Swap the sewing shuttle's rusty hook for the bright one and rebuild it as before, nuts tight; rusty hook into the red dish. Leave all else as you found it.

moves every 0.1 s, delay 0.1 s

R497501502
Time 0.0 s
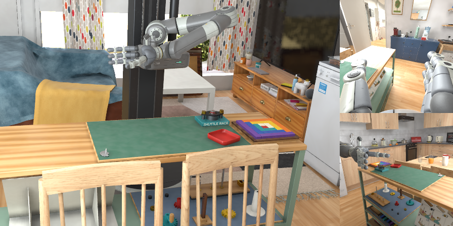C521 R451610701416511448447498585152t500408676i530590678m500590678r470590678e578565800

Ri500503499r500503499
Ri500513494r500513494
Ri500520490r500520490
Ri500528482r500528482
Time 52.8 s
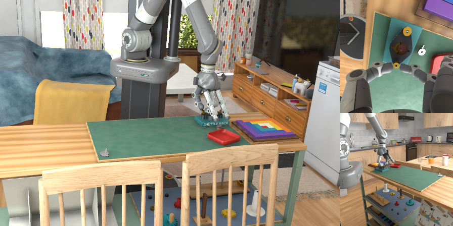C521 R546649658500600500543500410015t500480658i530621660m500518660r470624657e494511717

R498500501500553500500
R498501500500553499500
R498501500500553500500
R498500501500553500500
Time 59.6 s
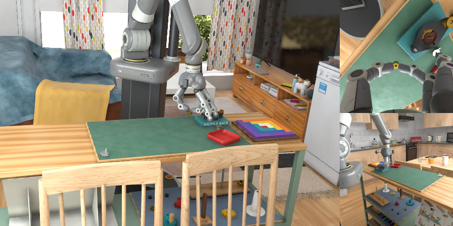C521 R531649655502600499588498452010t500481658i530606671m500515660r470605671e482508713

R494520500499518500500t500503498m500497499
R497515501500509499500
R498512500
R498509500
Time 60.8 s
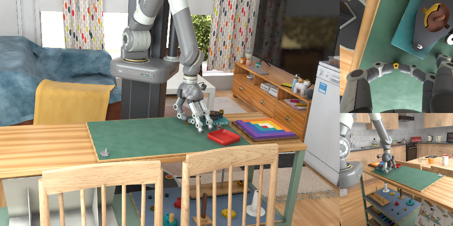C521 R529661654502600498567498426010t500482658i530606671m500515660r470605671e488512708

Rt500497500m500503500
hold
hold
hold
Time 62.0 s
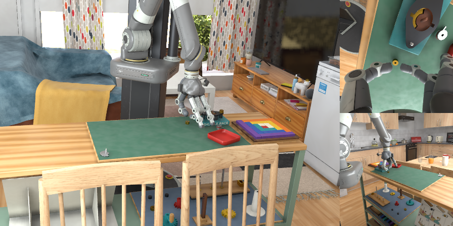C521 R530654655501600498557498418018t500478658i530617663m500519661r470618663e487510712

R518475506501543500500i500506495r500505496
R519480507501547500500e531508511
R520488506500548500500
R520495507500548500500
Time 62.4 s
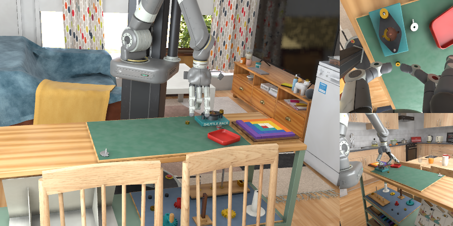C521 R538644657500600498493498400018t500478658i530625657m500519661r470623658e491508722

R519499506501549500500r500501499
R519500506501549499500
R520500506500549499500
R519501507500548500500
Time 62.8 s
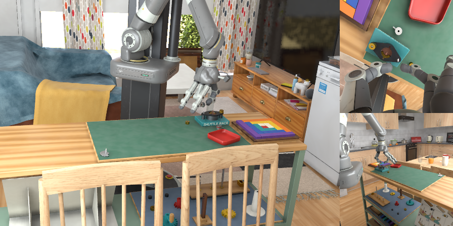C521 R547643660499600499433499425018t500478658i530625657m500519661r470624657e498509726

R519501507500548500500
R519501506500548499500e541522508
R519500506500548499500
R518500506499547500500
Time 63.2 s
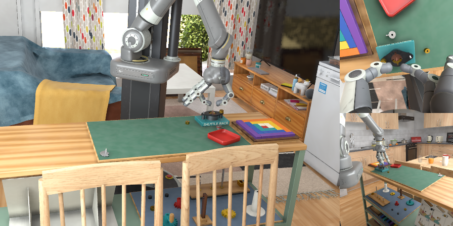C521 R557643663500600500400500500018t500478658i530625657m500519661r470625657e508513731

R516500505499542500500
R513500505500535499500
R509500504500524499500
R505500502499514500500
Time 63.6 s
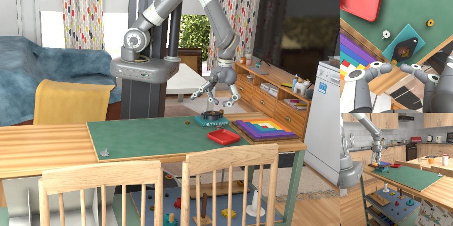C521 R564643665500600500417500556018t500478658i530625657m500519661r470625657e516517738

R501501501500507500500
R499502501
hold
R498501500
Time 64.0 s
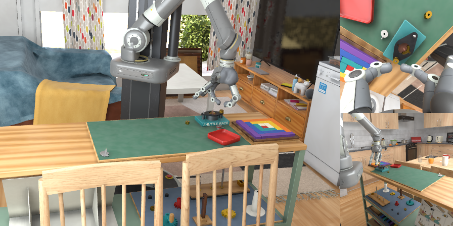C521 R565644666500600501423500564018t500478658i530625657m500519661r470625657e518518739

hold
hold
hold
R498502500
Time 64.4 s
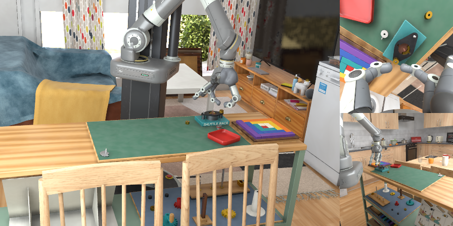C521 R565644666500600501423500564018t500478658i530625657m500519661r470625657e518518739

R498506500
R499508500
R499508500499500500500
R499508501
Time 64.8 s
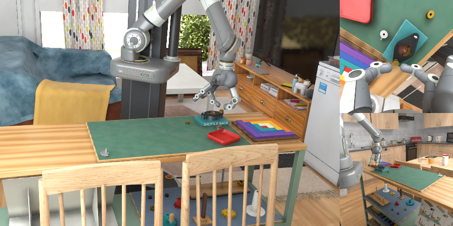C521 R565647665500600500423500564018t500478658i530625657m500519661r470625657e519519738

R498507501
R498504500
R498502500
hold
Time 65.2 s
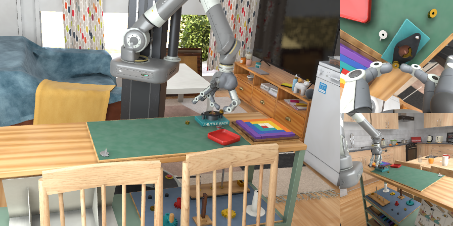C521 R565650666500600500423500564018t500478658i530625657m500519661r470625657e520520738

R499500500
Rt500504500m500495500
Rt500505500
Rt500505500m500494500
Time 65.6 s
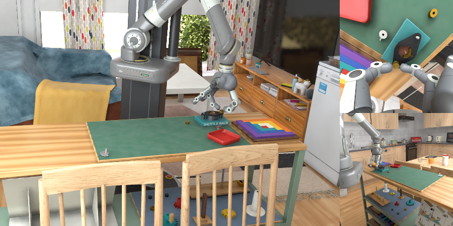C521 R565650666500600500423500564015t500479658i530625657m500518661r470625657e520520738

Rt500504500m500494500
Rt500500499m500498499
Rt500501498i500497503m500495497r500496503
Ri500493506r500493506
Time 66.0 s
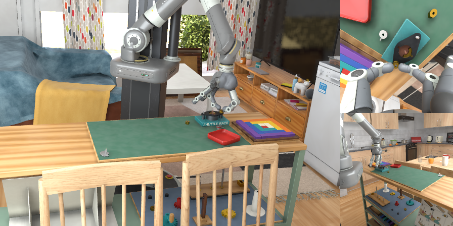C521 R565649666500600500423500564010t500481659i530625657m500515661r470624657e520520738

Rt500503498i500493506m500495497r500493506
Ri500493505m500495498r500492506
Ri500494505r500492506
Ri500494504r500493505
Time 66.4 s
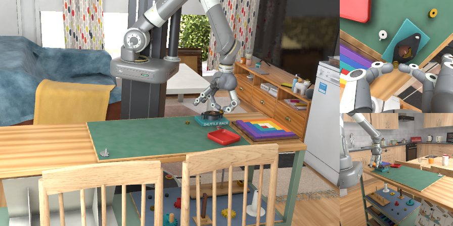C521 R565650666500600500423500564010t500481658i530616664m500514660r470616664e520520738

R499500500500496500500i500494504r500493505
R499500500500477500500i500497502
R498500500500457500500i500496502
R498500500500448500500i500496502r500498501
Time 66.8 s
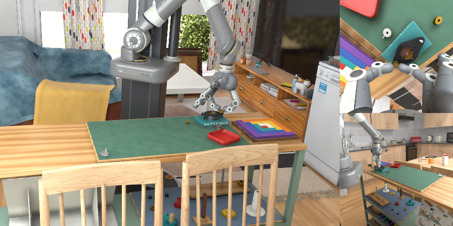C521 R565650666500600500414500551010t500481658i530611668m500515661r470609669e519520736

R499500500500447500500
R499500500500447500500i500497502
R499500500500447499500r500498501
R499500500500447499500
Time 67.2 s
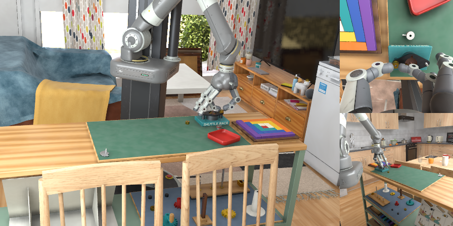C521 R565650665500600500407500463010t500481658i530606670m500514661r470607670e513517729

R499500500500447500500
R499500500500447500500
R499500500500447500500
R499500501500446500500
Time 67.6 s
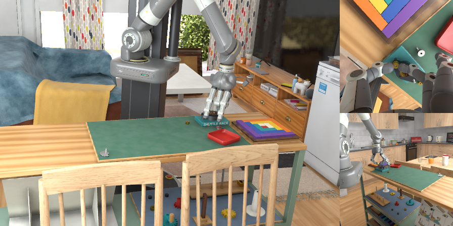C521 R565650665500600500464500407010t500481658i530605671m500514661r470605671e507515723

R499500501500447500500
R498500501500447500500e509514481
R498500501501447500500
R498500501501447500500
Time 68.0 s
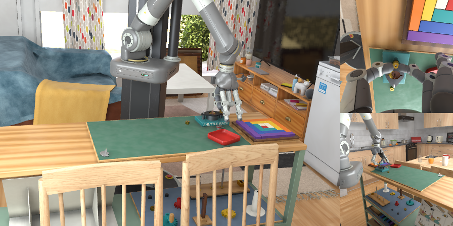C521 R565649665500600499544500410010t500481658i530605671m500514661r470605671e502514718

R499501501500447500500
R499501501500447500500
R498501501500447500500
R498501501500447500500
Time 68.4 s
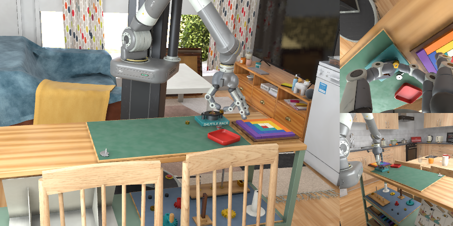C521 R566649665500600500596500471010t500481658i530605671m500514661r470605671e498515712

R498501501500447500500
R498500501501447500500e509517480
R497500501501447500500
R497501501500447500500
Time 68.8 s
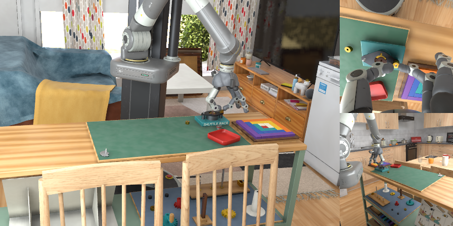C521 R566649665500600500586500550010t500481658i530605671m500515661r470605671e494515707

R497501501500447500500
R497500501500447500500
R497500501500447500500
R497501500500447500500
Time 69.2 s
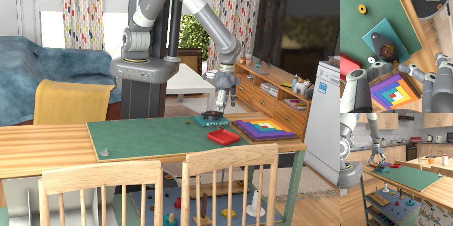C521 R566649666500600500532500595010t500481658i530605671m500515661r470605671e489517702

R497501500500450500500
R497500500500470500500
R497500500500490500500
hold
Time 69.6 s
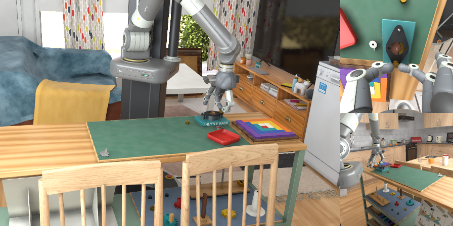C521 R565649666500600500464500593010t500481658i530605671m500515661r470605671e486519697

hold
R498501500500502499500t500502500m500496498
R498501500500506499500t500501500m500499499
R498500500500524500500t500499500m500501500
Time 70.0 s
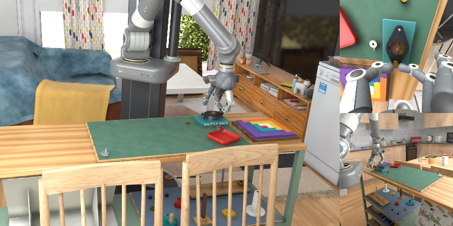C521 R565649666500600500464500593010t500481658i530605671m500514661r470605671e485519697

R499500500500544500500t500497500m500502500
R500500500500553500500m500503500
R499500500500553500500t500499500e530510503
R499500501500553499500i500504497m500503500r500505497
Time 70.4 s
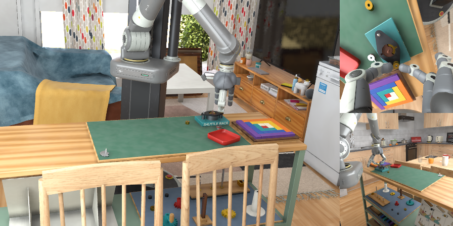C521 R565649665500600500520500598014t500480658i530605671m500516661r470605671e488517700

R499500501500553499500i500507495r500507495
R499500501500553500500i500511493m500501500r500511493
R499500500500553500500i500511492r500512492
R499500500500552500500i500511492m500499500r500511492
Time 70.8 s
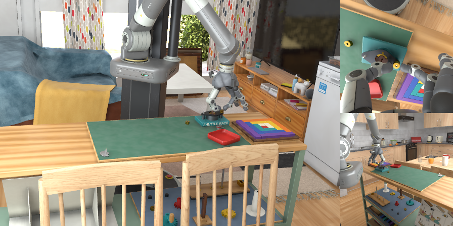C521 R566650665500600500590500543016t500480658i530614665m500519661r470614666e493516706

R498500500500552500500i500508494r500507494
R498500500500553499500i500506495r500505496
R499500501500553499500
R498500501500553500500i500501499r500502498e530514505
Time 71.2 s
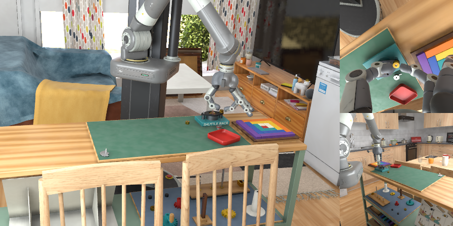C521 R566649665500600500596500474015t500480658i530623658m500518661r470622659e497515711

R498500500500552500500i500504496
R499500501500552500500
R498500501500553500500i500504496
R498501501500553500500
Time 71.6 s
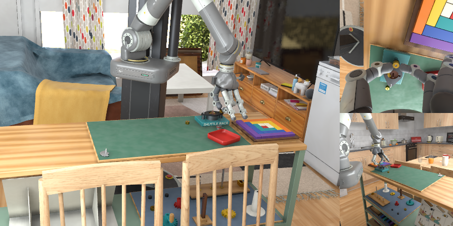C521 R565649665500600500547500412015t500480658i530622659m500518661r470624657e502515717

R498501501500553500500
R498501500500552500500
R498500500500552500500i500504496
R498500501499553500500
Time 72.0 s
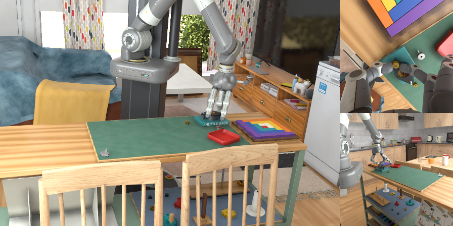C521 R565650665500600500458500409015t500480658i530622659m500518661r470624657e506515722

R499500501499553500500e531518510
R499500501500552500500i500503497
R499500501500552500500
R498501501500553500500
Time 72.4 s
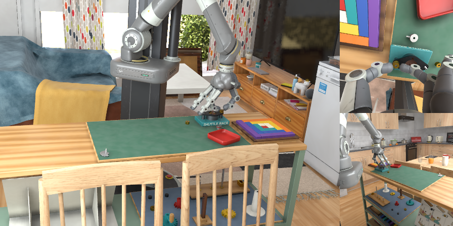C521 R565649665500600500405500468015t500480658i530622660m500518661r470624657e511516728

R498500501499553500500i500503497
R499500501499552500500
R499500501500549500500t500504500m500495500
R499500500500531500500t500505500m500494500
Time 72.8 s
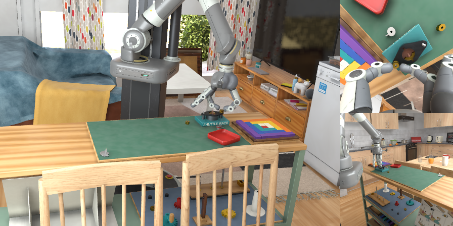C521 R565649666500600500408500539015t500480658i530621660m500518661r470624657e517519735

R498500500500511500500t500505500
R498500500500502500500t500499500m500499499
R498501500499497500500t500501498i500503498m500496497r500498502
R498501500499477500500t500502498i500499501m500495497r500493506
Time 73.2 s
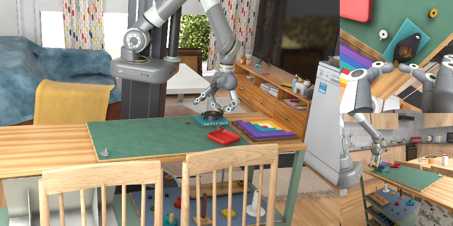C521 R565649666500600500422500563010t500482659i530621661m500515661r470624657e519520737

R498500500500456500500i500496503
R498500500500448500500i500494505r500492506
R498500500500447500500i500495504r500492506
R498500500500447500500i500494504r500492506
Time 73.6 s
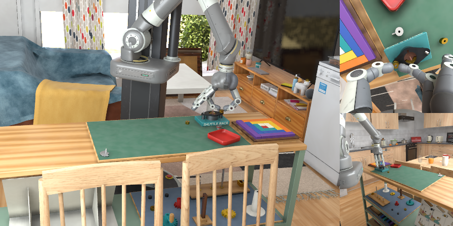C521 R565649665500600500401500513010t500481658i530618663m500514660r470618663e515518732

R499500500500447500500i500496503r500492505
R499500500500447500500i500496503r500494504e508512481
R499500500500447500500i500495503
R499500500500447500500t500503498i500497502r500497502
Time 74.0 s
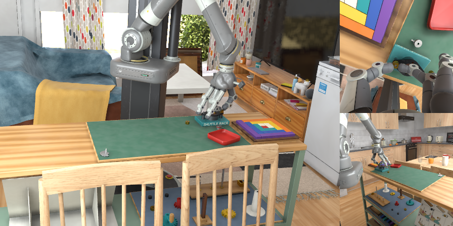C521 R565649665500600500430499429010t500481658i530612667m500514660r470608669e510516726

R499500500500447499500
R499500500500447499500i500498501
R499500501500447500500
R499500501500447500500
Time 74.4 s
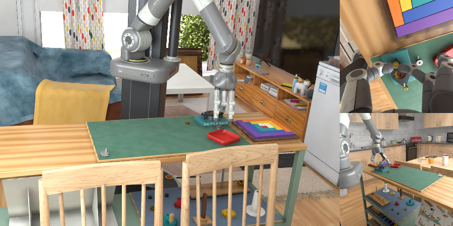C521 R565649665500600499494499400010t500481658i530610669m500514660r470606671e504515720

R498500501500447500500i500498501
R498500501500447500500
R498500501500447500500e510515481
R498500501500447500500
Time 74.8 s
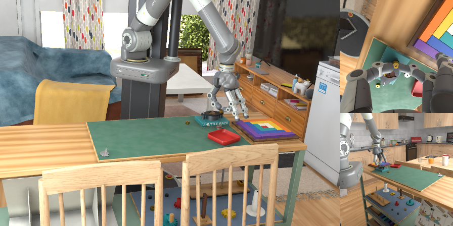C521 R566649665500600499576499435010t500481658i530606671m500514661r470606671e500514715

R498500501500447500500
R498500501500447501500
R498500501500447501500
R498500501501447500500
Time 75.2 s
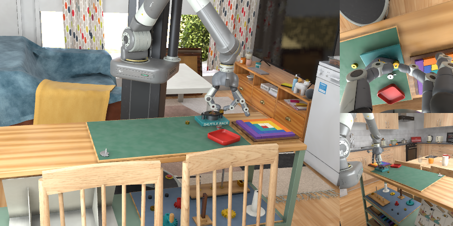C521 R566649665500600499600500502010t500481658i530606671m500515661r470606671e496515710

R498500501501447500500
R497500501500447500500
R497500501500447500500
R497500501500447500500
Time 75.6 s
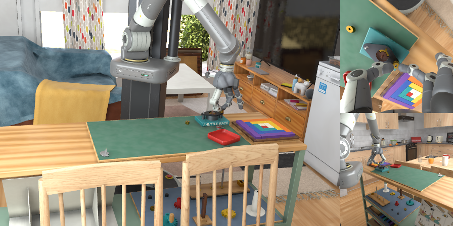C521 R566649666500600500567500574010t500482658i530606671m500515661r470606671e491516704

R497500500500447500500
R498500500500447500500e509519479
R498500500500451500500
R498500500500470499500
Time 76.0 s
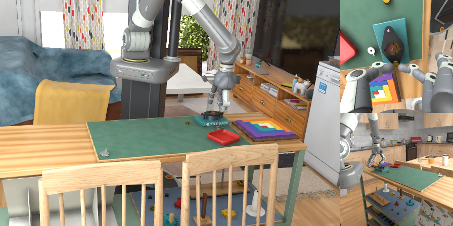C521 R565649666500600499482501598010t500482658i530606671m500515661r470606671e487518699

R498500500501490499500
hold
R498500500500501500500
Rt500502499m500496498
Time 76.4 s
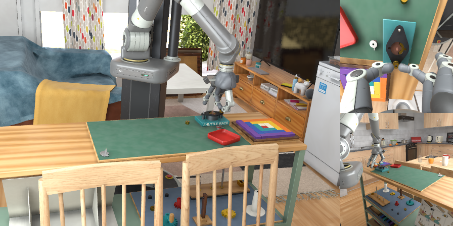C521 R565649666500600500464500593010t500482658i530606671m500515661r470606671e485519697

Rt500501500m500499500
R498500500500505500500t500499500m500501500
R498500500500524500500t500497500m500502500
R499500501500544499500m500503500
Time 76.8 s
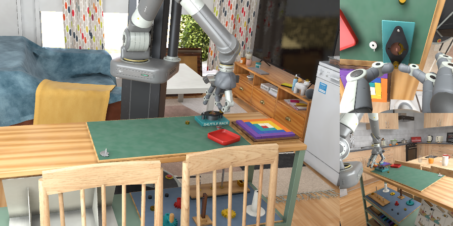C521 R565649665500600500472500596011t500481658i530606671m500515661r470606671e486519697

R500500501500552499500t500498500
R500500501500553500500i500501499m500502500r500501499
R500500501500553500500i500510494r500510494
R499500501500553500500i500514490r500514490
